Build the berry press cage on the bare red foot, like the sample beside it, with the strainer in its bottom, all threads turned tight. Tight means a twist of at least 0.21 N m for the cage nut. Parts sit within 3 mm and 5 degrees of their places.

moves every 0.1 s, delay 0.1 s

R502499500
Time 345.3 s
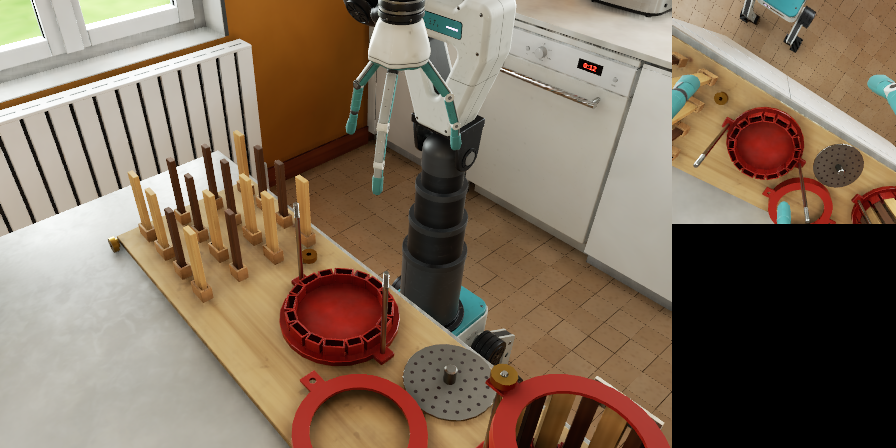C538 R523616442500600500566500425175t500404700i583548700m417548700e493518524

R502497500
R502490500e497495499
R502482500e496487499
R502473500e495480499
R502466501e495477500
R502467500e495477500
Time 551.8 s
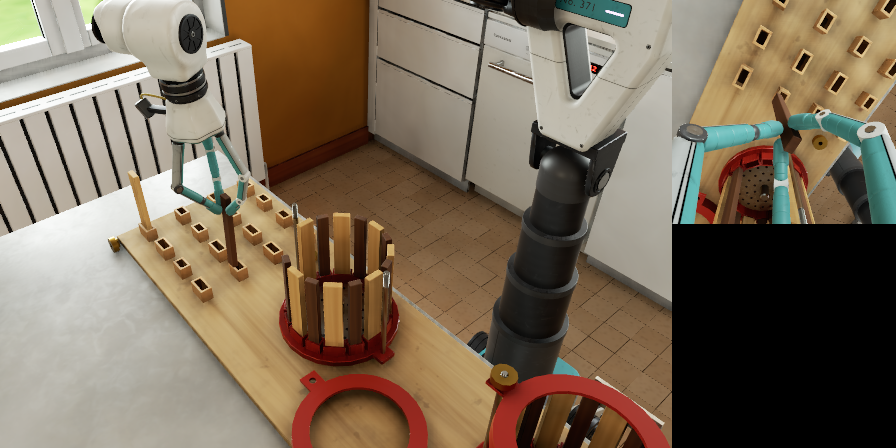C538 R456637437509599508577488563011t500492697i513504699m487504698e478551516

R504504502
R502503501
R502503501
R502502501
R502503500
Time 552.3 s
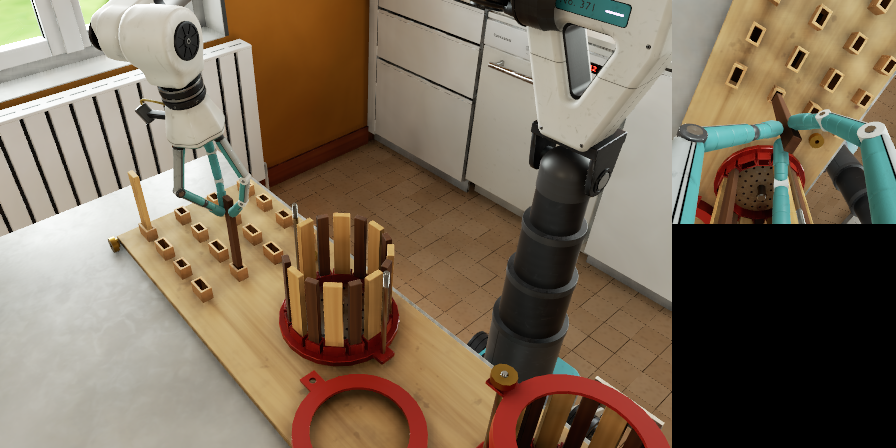C538 R457638438512599510577484562011t500492697i513504699m487504698e478552514

R502503500
R502504500
R502504500
R501505500
R501506500
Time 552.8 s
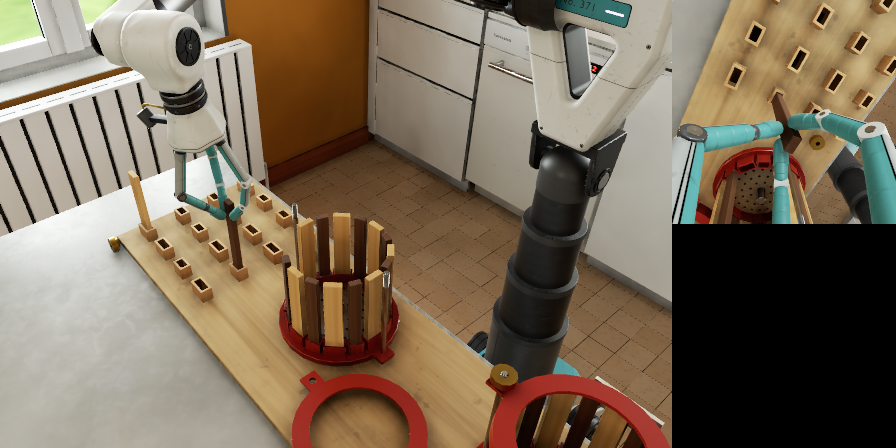C538 R457640438512599510577484562011t500492697i513504699m487504698e477553514

R501506500
R502506500
R502506500
R502506500
R502506500
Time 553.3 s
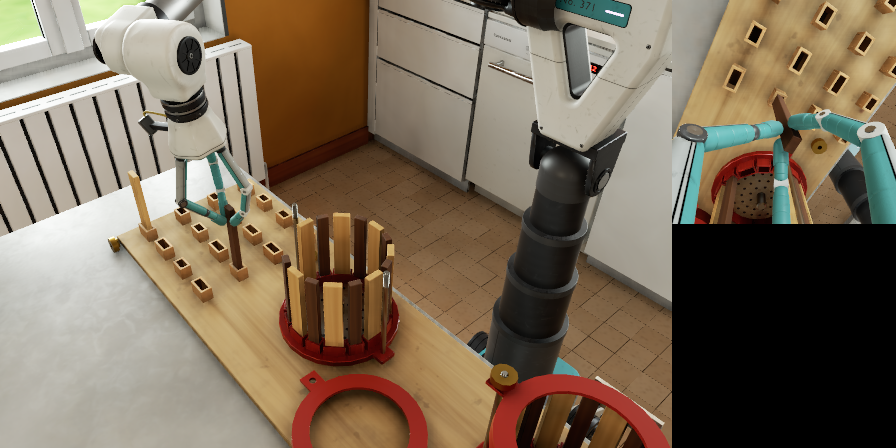C538 R457643438512599510577484562011t500492697i513504699m487504698e477554514

hold
hold
hold
R502499499
hold
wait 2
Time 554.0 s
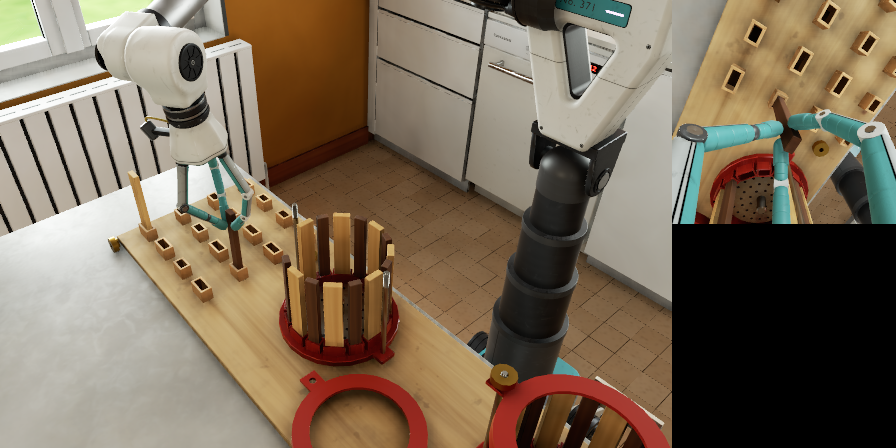C538 R457645438512599510577484562011t500492697i513504699m487504698e477555514

Rt500498500i493500498m507500498
Rt500492501i499503499m501503499
Rt500487502i505507501m495507501
Rt500488502i506507501m494507501
Ri506506501m493505501
Ri503502500m497502500
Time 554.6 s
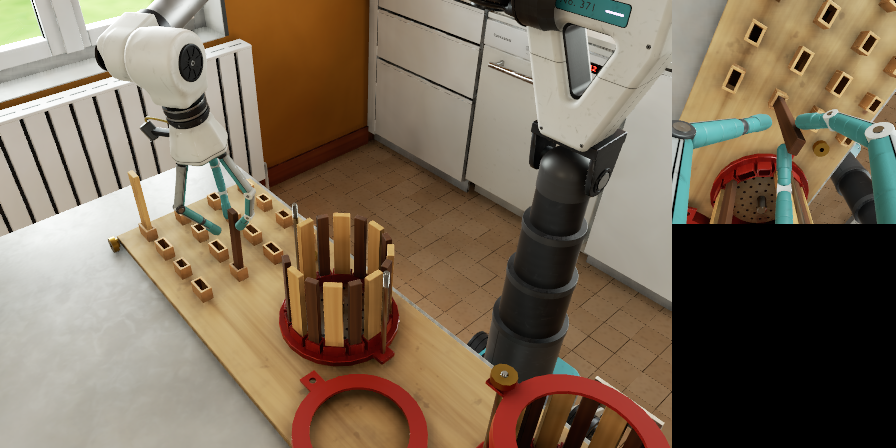C538 R457645438512599510577484562030t500478699i518511699m482511699e477555514

Rm499500500
hold
R501498500
R501496500
R501490500
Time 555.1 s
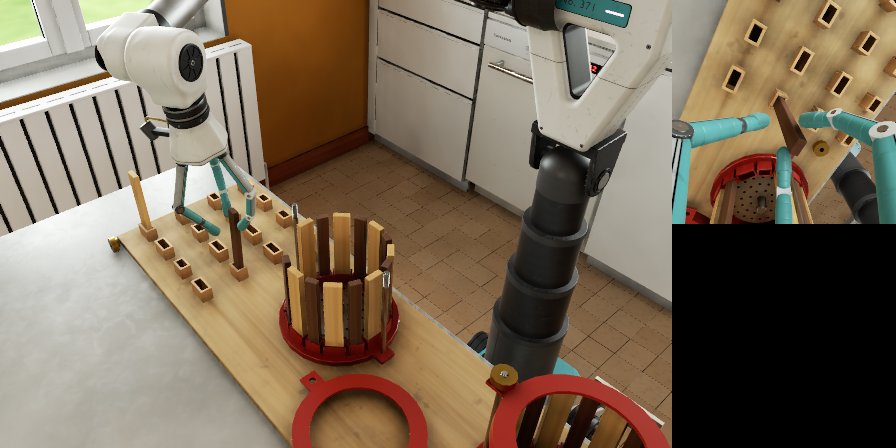C538 R457645438512599510577484562033t500477699i520512699m480512699e477555514

R502482500
R503478501499501501500t500501500i498499500m502499500
R505478503498500503500t500506498i493496498m507496498
R508483506493500509500t500502500i498499500m502499500
R510489508486499517500t500502500i497498500m503499500
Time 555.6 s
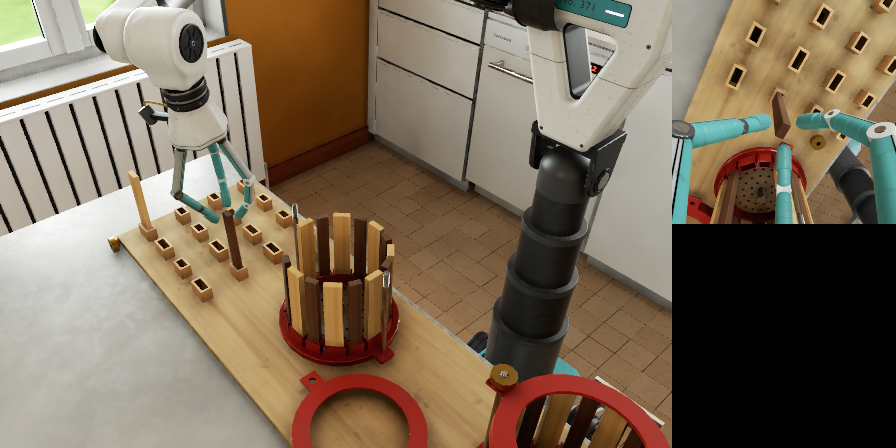C538 R457639438510599508578487562025t500481698i516509698m484509698e477553515

R511494508485499518500t500498501i502501501m498502501
hold
hold
R502499498498500502500
hold
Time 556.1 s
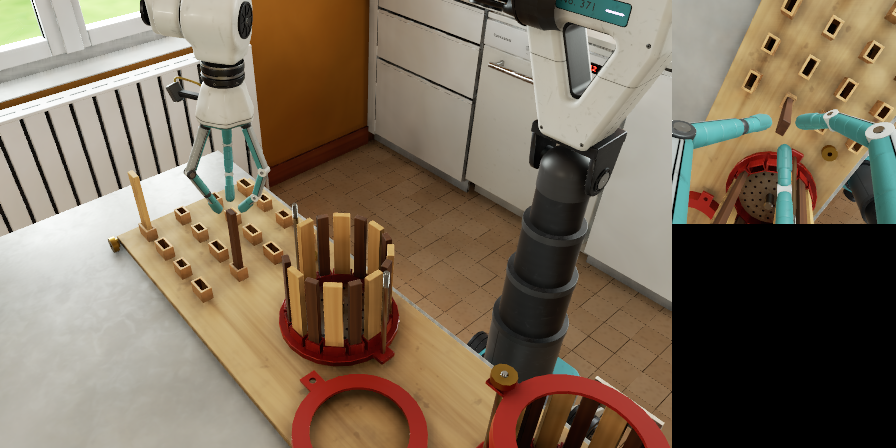C538 R459637440493600494577509563028t500479699i517510699m483511699e479550530

hold
R502498500500500500500
R501500499
R500505498e499502497
R501511498500499500500e499503497
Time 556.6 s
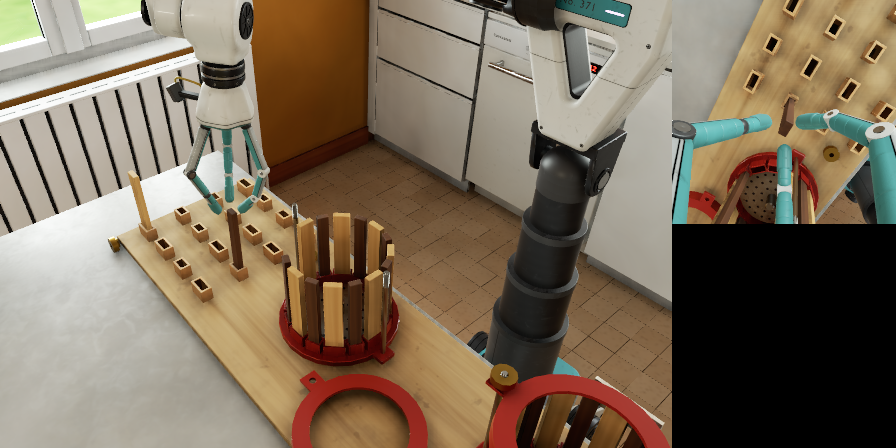C538 R458637439492600494577510563028t500479699i517510699m482511699e479551530

R503514500
R506514504t500503500i498499500m502498500
R510510508t500504500i496498500m503498500
R512506510t500504500
R511502508t500504500i496498500m503498500
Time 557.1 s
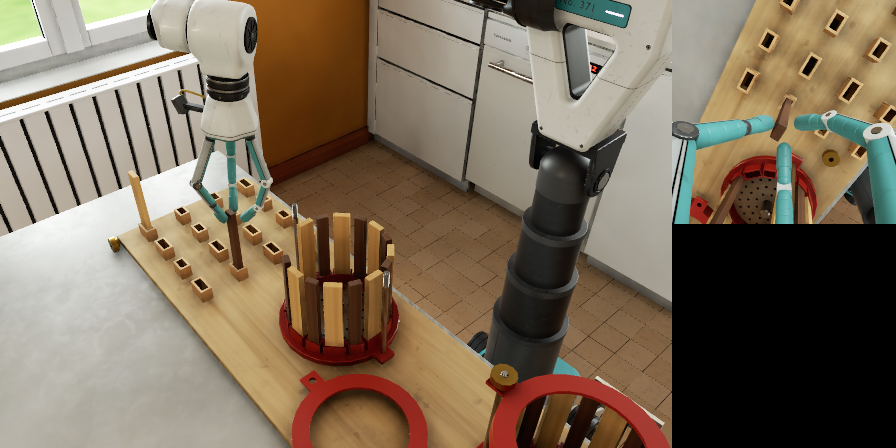C538 R460642440492600494577510563022t500483699i515509699m485509699e479552531

R507500505t500504500i497498500m503498500
Rt500504500i497498500m503498500
Rt500499500i497498500m503498500
Rt500499500i497498501m503498501
Ri497498500m503498500
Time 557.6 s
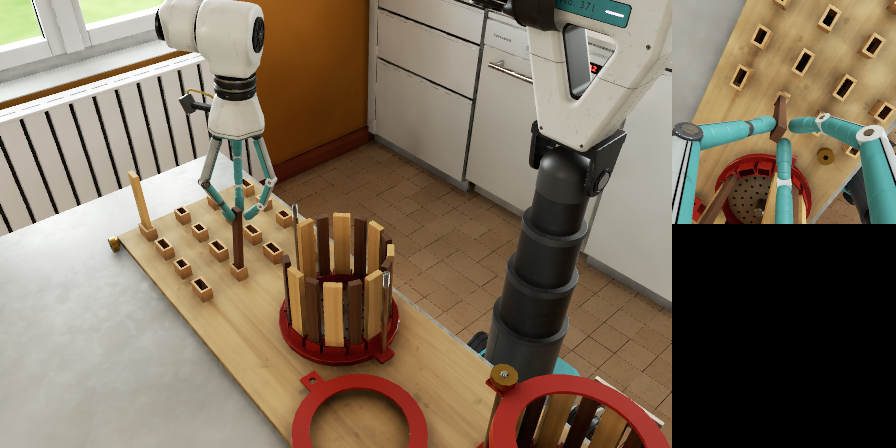C538 R462643442492599494577510563014t500483700i510506699m489506699e479552533

Rt500503499i499499499m501500499
Rt500509497i492495496m507496496
R501499499t500517494i483490492m517490492
R501496499t500525490i475485486m525485487
R502484500i477486487m523486488
R504471500i477485487
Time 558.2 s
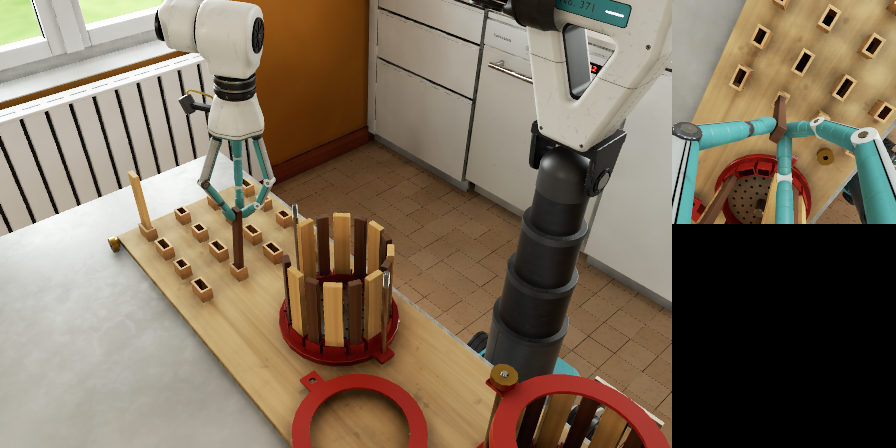C538 R461643442492600494577510563004t500486699i504503697m496503697e479552533

R507458498500501500500
R511457494500504500500
R514466487500513498500e502484490
R517478481500524497500
R519488477500536496500
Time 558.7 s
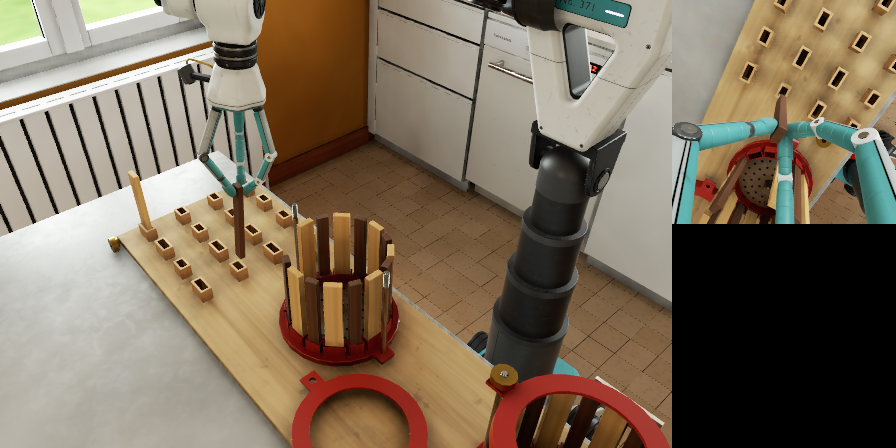C538 R464630441493600494580510559003t500486698i503504697m496504697e481547532

R519495475501545495500
R519498474501551495500
R519499474501553495500e501490468
R520500474501551496500
R522501475501547496500
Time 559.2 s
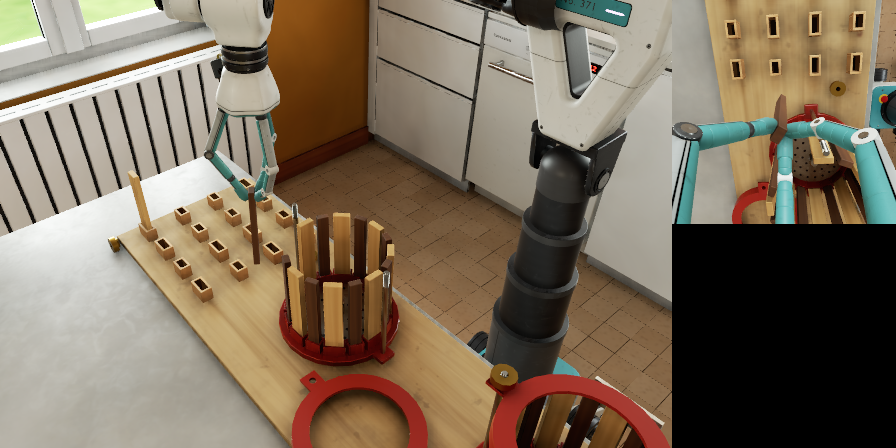C538 R472627430497600498600502496003t500486698i503504697m496504697e481541517

R525505478501537497500
R527509481501526498500
R528514487501514499500
R527515491
R519511495500502500500
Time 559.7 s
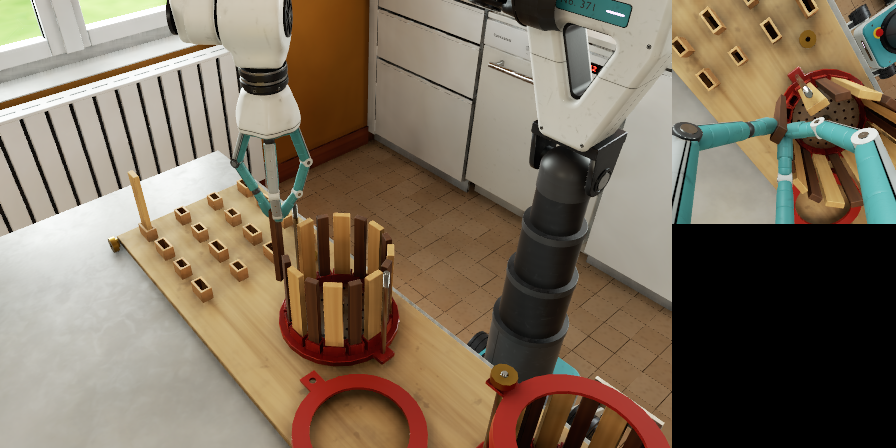C538 R481630422501600501590500456003t500486698i503504697m496504697e481540509

hold
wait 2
R502499500
hold
R503500500500501500500
R503501501500502500500
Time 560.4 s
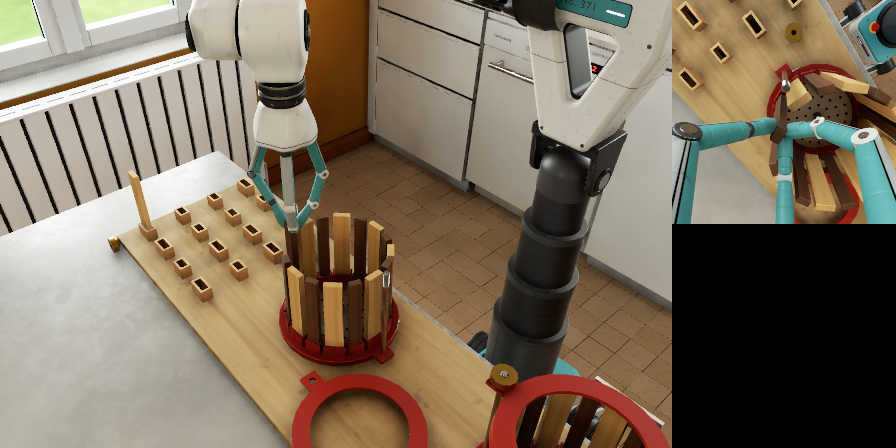C538 R485633421501600501589500454003t500486698i503504697m496504697e481541507

R503503502
R503503501
R502503501
R502502500
R502503500
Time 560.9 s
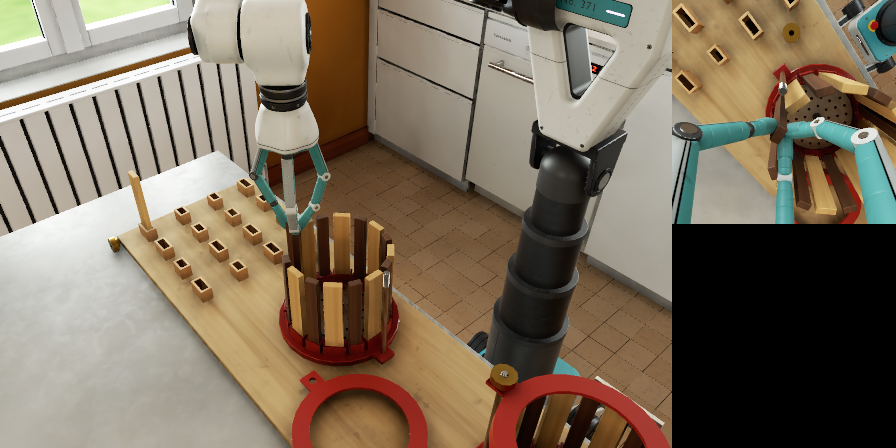C538 R486635422501600501588500453003t500486698i503504697m496504697e481541508

R502504500
R502506500
R502506500
R501507500
R501506500500500501500
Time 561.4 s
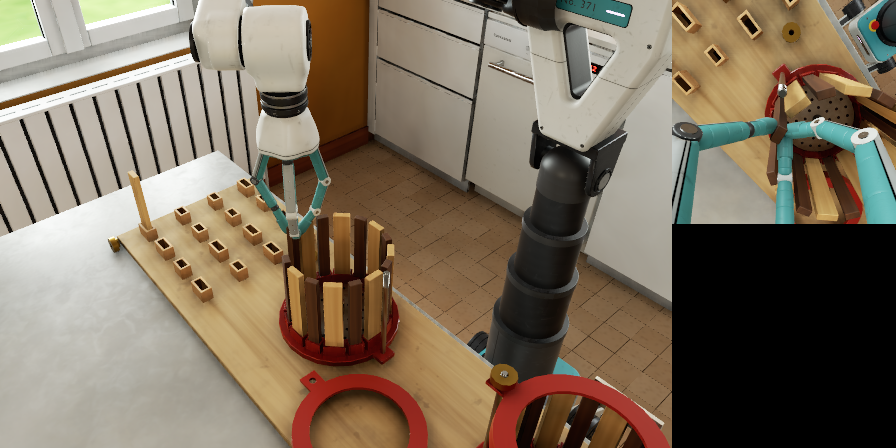C538 R486637422501600501588500453003t500486698i503504697m496504697e480542507

R501506500
R502506500
hold
hold
hold
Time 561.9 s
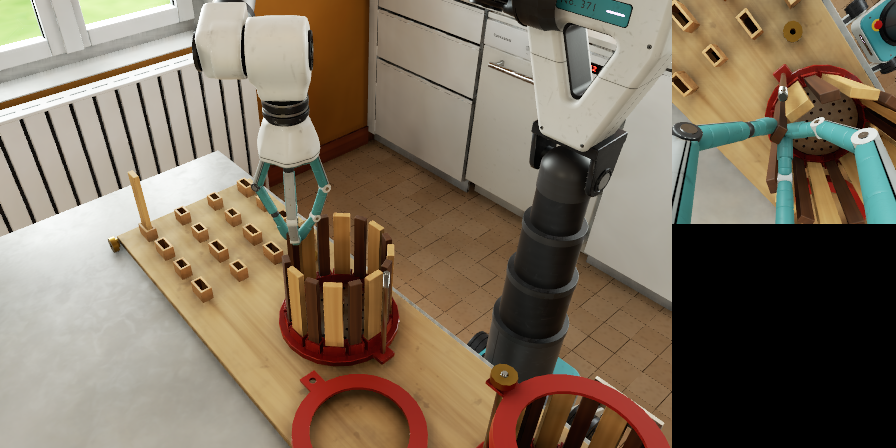C538 R485640422500600501588500453003t500486698i503504697m496504697e480544507

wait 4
R501500500
hold
hold
R501499500t500511497i488492495m512493495
Rt500499500i500500501m500500501
Ri501500500m499500500
R502499500t500499500i501501500m499500500
Rt500499499i501501499m499501499
R502498500t500498499i502501499m498501499
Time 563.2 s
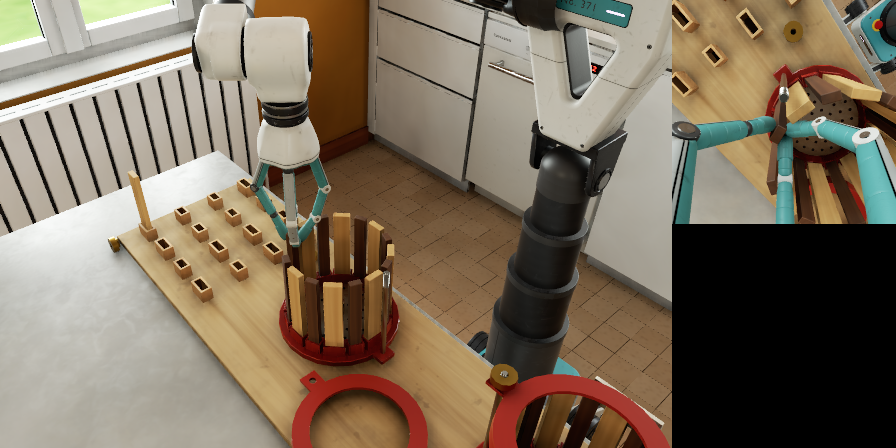C538 R485640422500600501588500453008t500484699i505505698m494505697e480544507

R502496500t500496500i503501500m497502500
R502493500t500497500i503501500m497501500
R502483500t500499501i507503501m493503501
R500472500i508503502m493503502
R493464504500499500500i507503502m494503502
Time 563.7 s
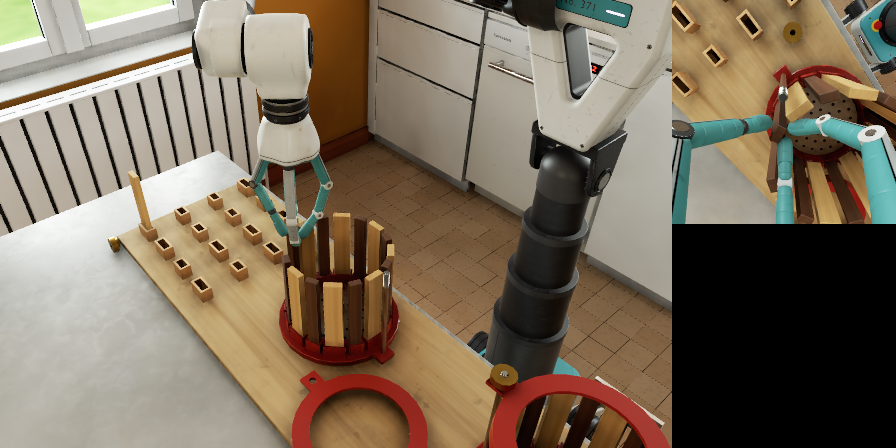C538 R485638422500600501588500453017t500480698i510507698m490507697e480543507

R484464511500496500500t500500501e503489517
R469474520500491500500m498500501e500497525
R456485528500486500500e498504530
R447495534500482500500m499500500e496512531
R444499536500478500500e497513532
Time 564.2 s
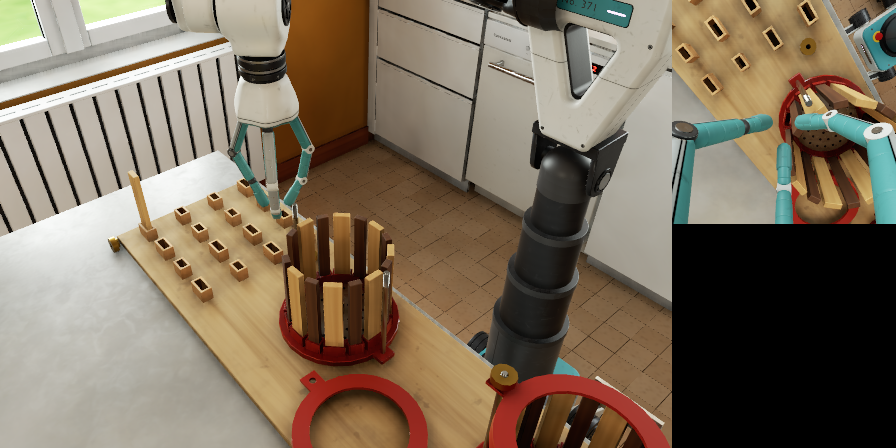C538 R477627427500600500592500460026t500480700i516510699m483510700e481540515

R443501537500475500500i501500500
R443501536500473500500
R443501536500471501500
R443501536500470501500
R443501536500470501500
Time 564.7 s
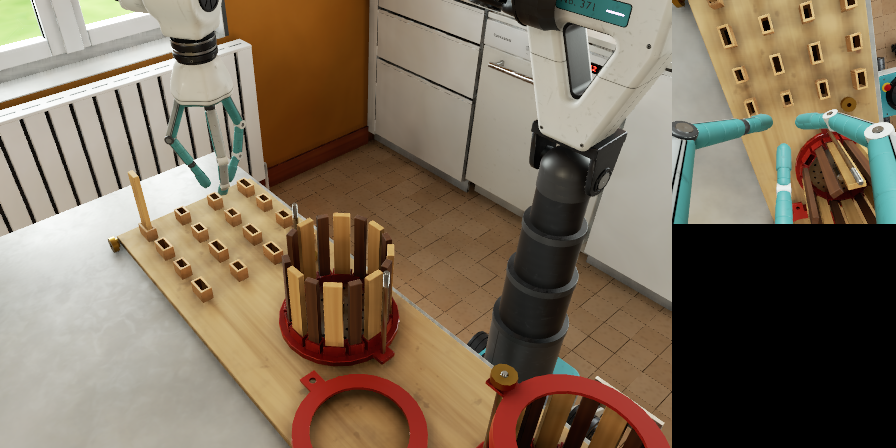C538 R451627443501600500600499498027t500480700i517510700m483510699e480547528

R443501537500470501500
R443501537500470501500
R443502536500471501500e498509501
R446509535500473501500
R450517532500476501500
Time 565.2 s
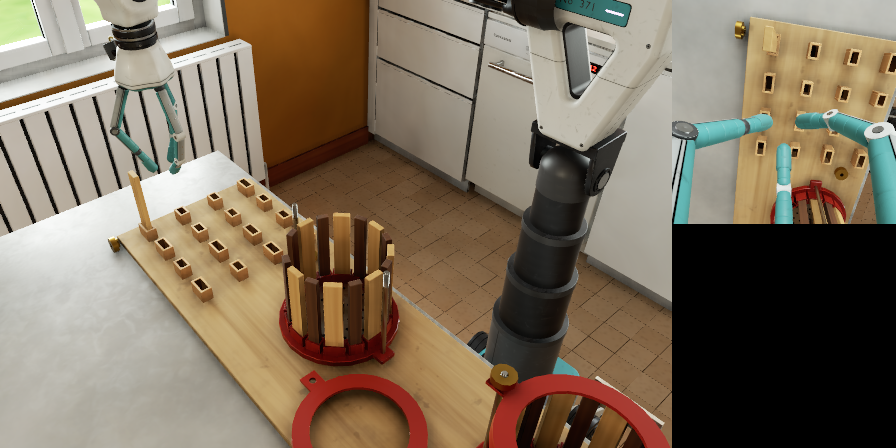C538 R429628457501600500594499535027t500480700i517510700m483510699e479551531

R460522526500479501500
R471523519501482501500
R484515511500488501500
R494507505
hold
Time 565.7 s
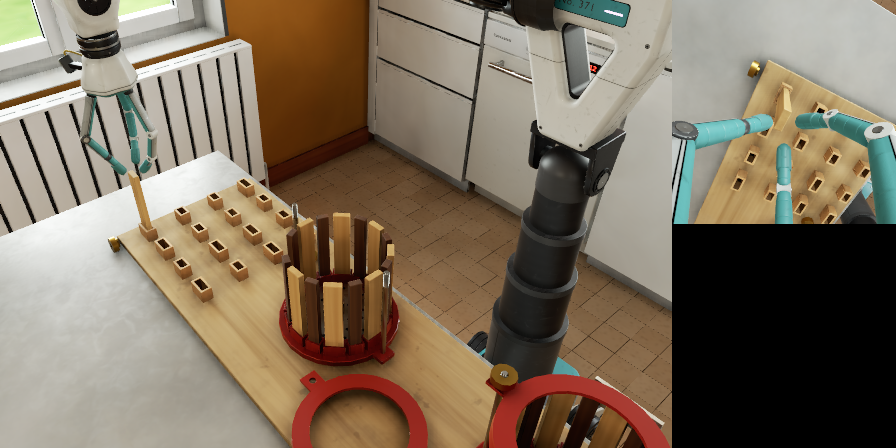C538 R413636467501600500580499560027t500480700i517510700m483510699e478556528

hold
hold
R502504499501498501500
R503510499501496501500
R503514499
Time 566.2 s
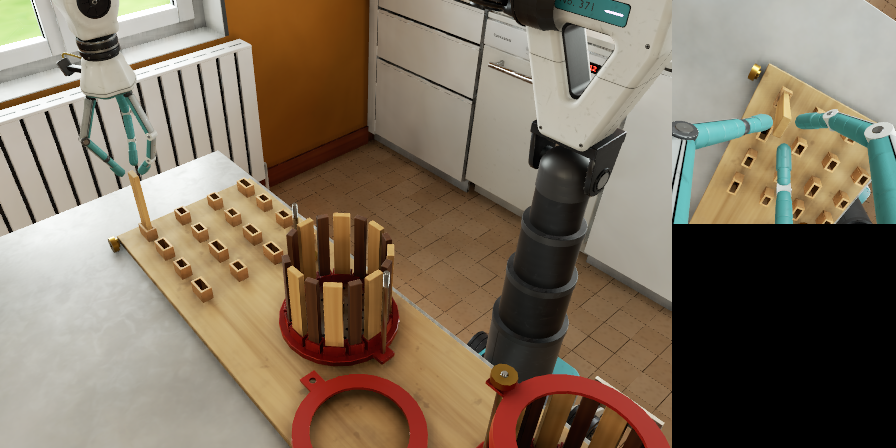C538 R412638468500600500578500562027t500480700i517510700m483510699e478557529

R502514499t500503500i497499500m502499500
R502510500t500505500i495498500m504498500
Rt500505500i496498500
R502501500t500505500i496497500m504498500
Rt500505500i496497500m504498500
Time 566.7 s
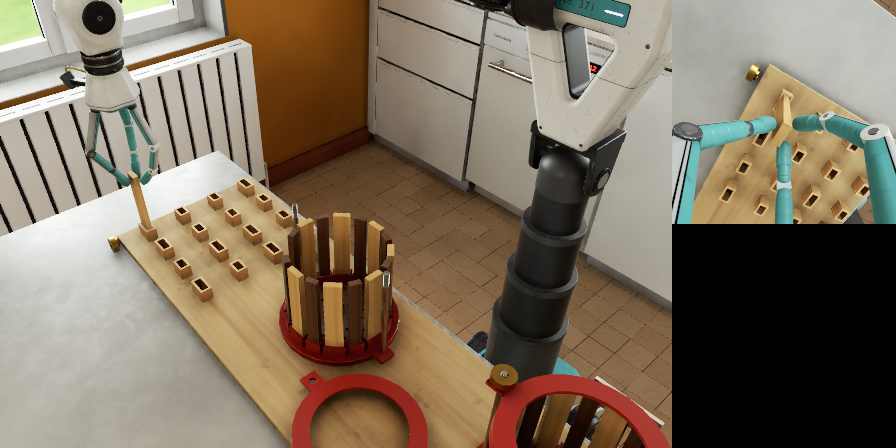C538 R412643467500600501577500564018t500485700i513508700m486508699e477559528

Rt500501500i496497500m504498500
Ri500500499m504497500
Rt500502499i499499499m500499500
Rt500512496i490493496m508494496
Rt500519493i480487492m517489492
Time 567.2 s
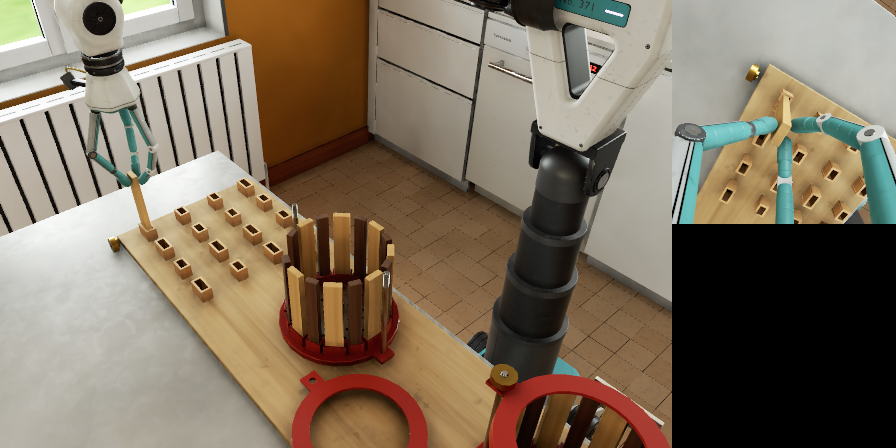C538 R412643467500600501577500564013t500486700i511507699m490507700e477559528

R502497500t500524490i475483487m525484487
R502486500i481483490m519484490
R503473499t500523491i483483490
R506460497t500522491i483482490m517484490
R512455492500501500500m517483490
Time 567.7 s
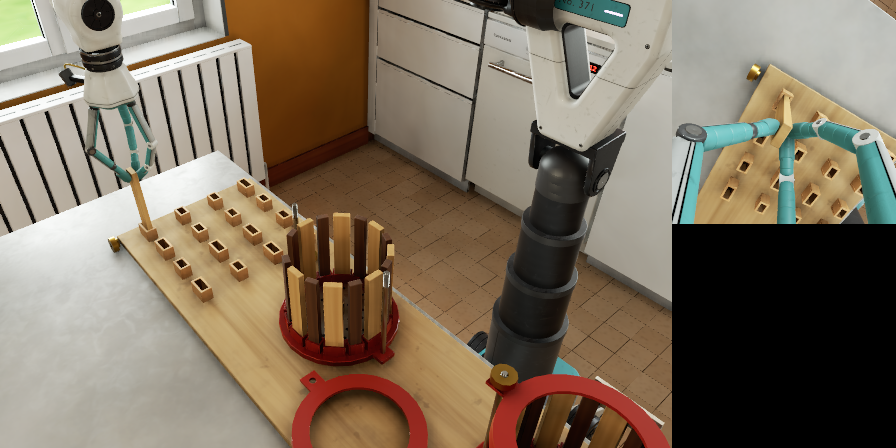C538 R412638467500600501577500564004t500489699i504506698m495506697e478556529

R523463482500505500500
R535475471500509500500i484481490m516483490
R545488463500514500500e501489494
R551494458500518500500i485480490m516482490e501489491
R553498456500522500500
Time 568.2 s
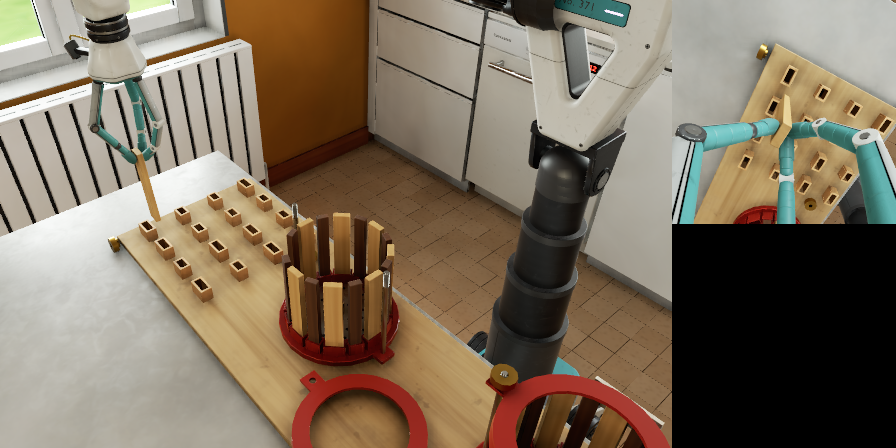C538 R421627460499600500582500557004t500489699i504506698m495506697e479551528

R555499455500524500500i485480490m515482491
R555499455500525500500
R555499454500525500500
R555499454500525499500i486480491m513482492
R555499454499525499500e501492472
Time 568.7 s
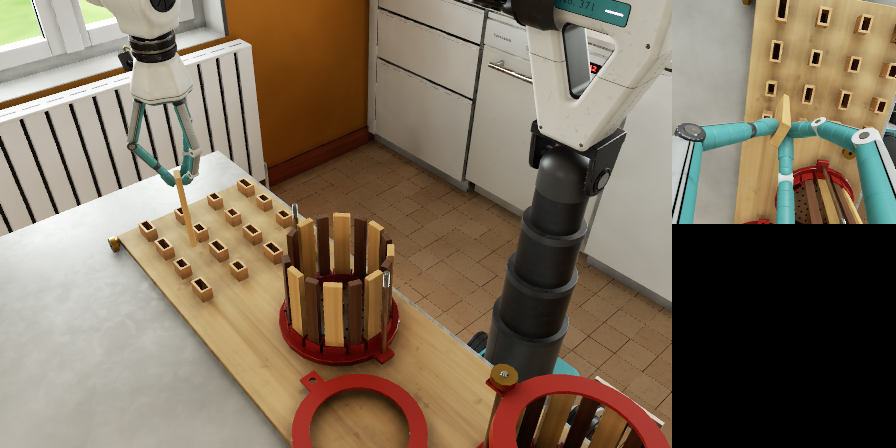C538 R442627441499600501596501528004t500488699i504505698m496505697e479547522

R555500455499523500500i479486488m520486489e502491470
R555500456499521500500e503491468
R555504459500517500500e503495468
R553509464500513500500e503498470
R546515474e502501478
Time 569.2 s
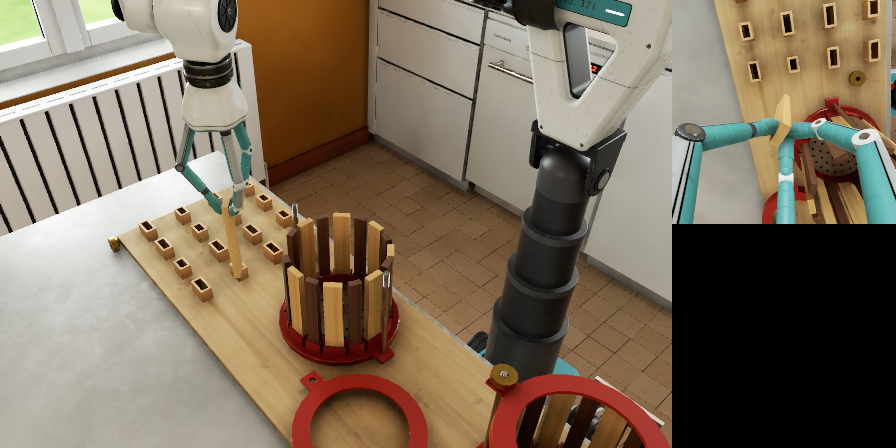C538 R466628421499600501600501495004t500488699i503505698m496505697e480543506

R537517485
R523513494i480484489
R512507499499501499500
hold
hold
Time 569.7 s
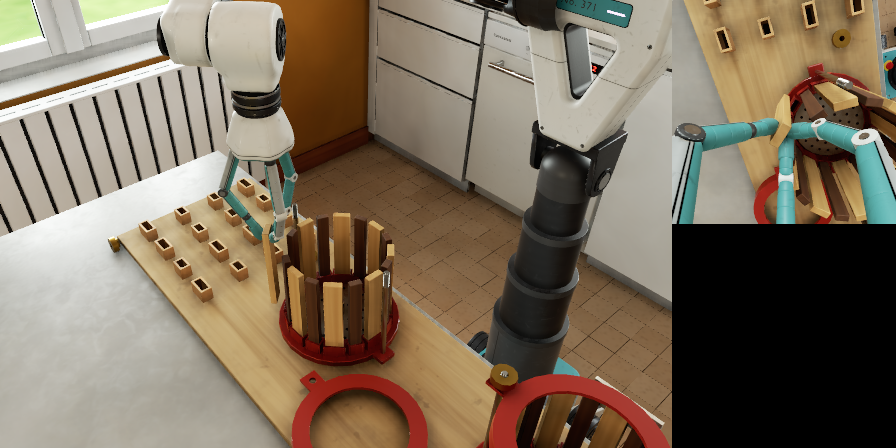C538 R477634416499600501600501490004t500488699i503505698m496505697e481543503

hold
R507499499500500501500
R513499498501500502500
R518499498
R518500498502500502500
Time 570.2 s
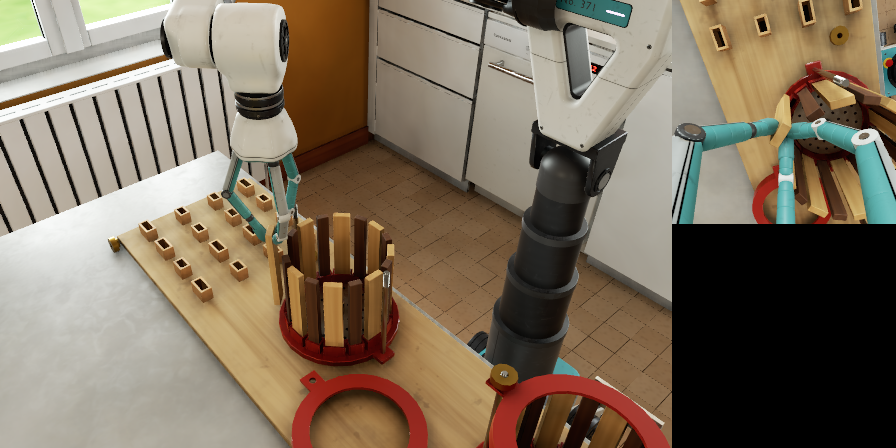C538 R479634415499600501599501490004t500488699i503505698m496505697e481542502

R513500498
hold
R504499500
hold
hold
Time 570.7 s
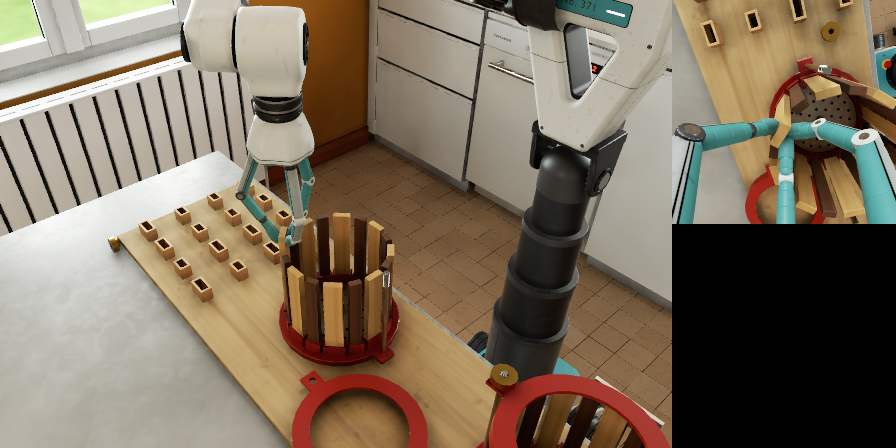C538 R483634415498600502599503490004t500488699i503505698m496505697e481542500

hold
hold
R502499500499499500500i481483489m520485489
R502500500
R502502500
R502502500
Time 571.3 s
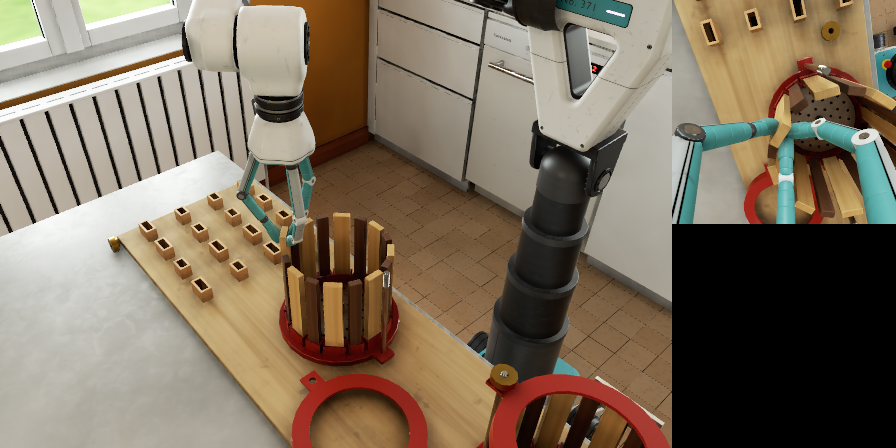C538 R483634415498600501600502491004t500488699i504505698m496505697e481542501

R502503500
R502503500
R502504500
R501505500
R501506500
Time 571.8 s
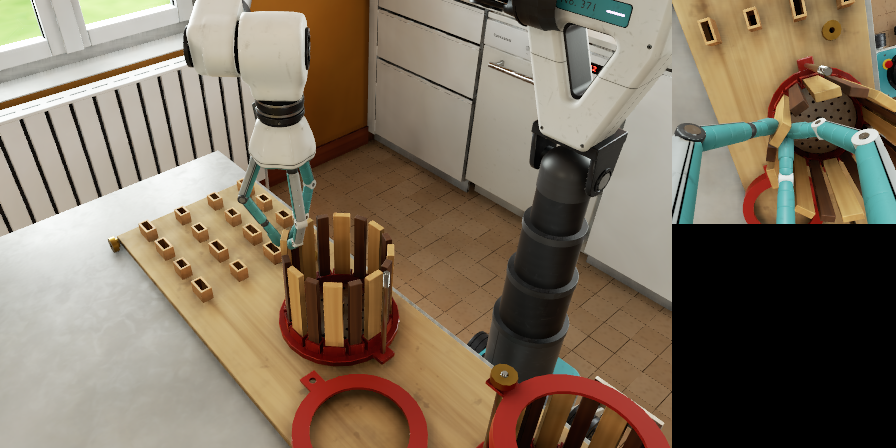C538 R483636415498600501600502491004t500488699i504505698m496505697e481543501

R501507500
R502506500
R502506500
R502506500
hold
